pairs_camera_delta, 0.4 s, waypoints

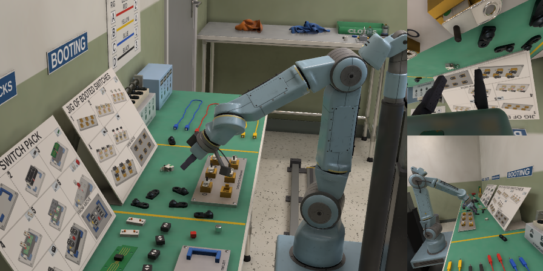R -50 82 1625, -62 65 45, -35 29 -89, 56. Base. Camera 730, 2 -93 -36

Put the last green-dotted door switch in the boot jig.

position x=-70 y=-10 z=+80 rotation rx=-0.5 ry=+14.2 rz=+1.1
